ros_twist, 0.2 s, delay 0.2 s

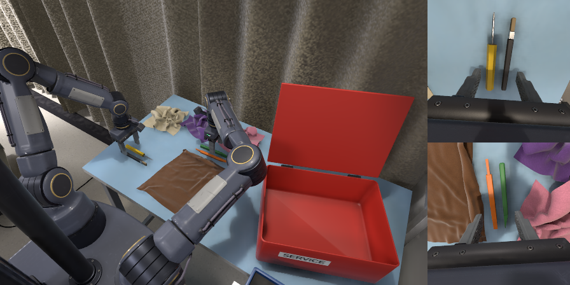R 590 -45 65, 0 0 -100, 100 6 0, 55. L 405 257 49, 0 0 -100, -100 -1 0, 61. Base. Camera -55 -451 868, 58 38 -72, 55 -84 0

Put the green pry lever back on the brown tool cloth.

right_twist: {linear: {x: 0.017, y: 0.043, z: -0.049}, angular: {x: 0.00, y: 0.01, z: 0.02}}
right_gripper: {position: 0.041}
left_twist: {linear: {x: 0.006, y: 0.001, z: -0.034}, angular: {x: 0.00, y: 0.00, z: 0.00}}
left_gripper: {position: 0.058}
cmd_vel: {linear: {x: 0.000, y: 0.000}, angular: {z: 0.00}}
